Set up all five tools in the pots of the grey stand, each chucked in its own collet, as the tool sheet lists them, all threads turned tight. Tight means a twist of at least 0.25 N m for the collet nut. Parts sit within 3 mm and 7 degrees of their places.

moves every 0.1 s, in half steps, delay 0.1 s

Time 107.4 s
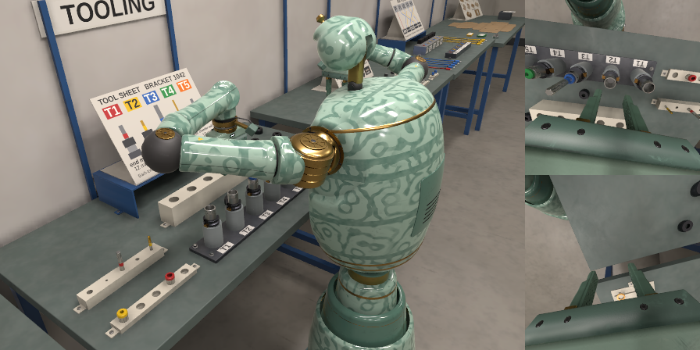C529 R567636646500600499423500563055e633605626 L468643515501600501433501426038e445593448

L441530413498496500500
L441532413498496500500
L443532413
L441532413498498502500
L441532413498496502500
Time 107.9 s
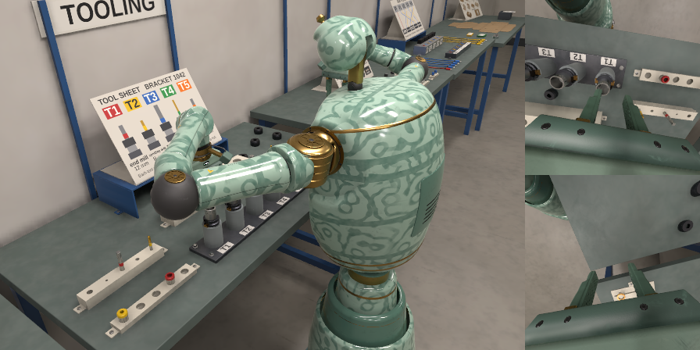C529 R567636646500600499423500564055e633605626 L453651491501600501435501424038e455603420

L441532413
L441534413498496502500
L441534413
L441534413498498502500
L443534413498498502500
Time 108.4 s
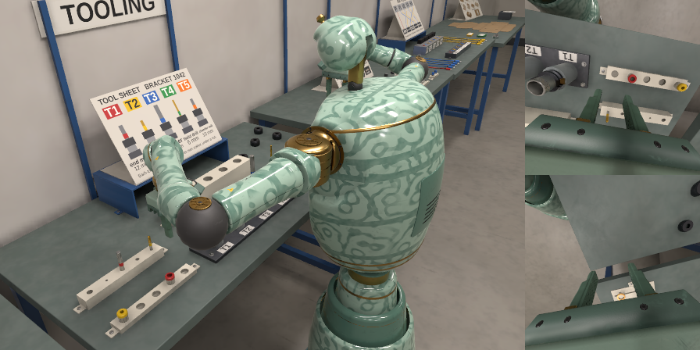C529 R567636646500600499423500564055e633605626 L436661467501600501437501422038e469608403

L443534413498496502500
L441534413
L441536413
L441538413498496502500
L443540415
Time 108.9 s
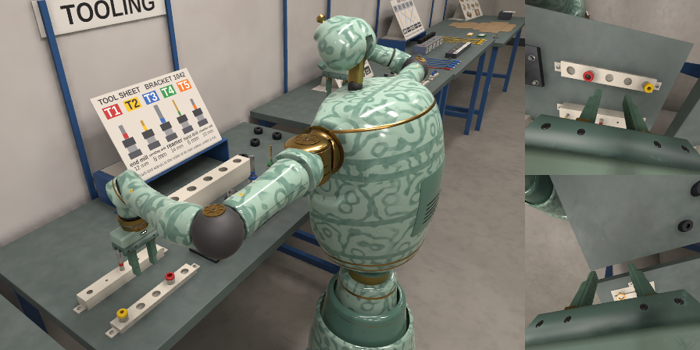C529 R567636646500600499423500564055e633605626 L421670443501600501439501421038e476608397

L447542419
L460540438
L474534461498498502500
L487520479
hold
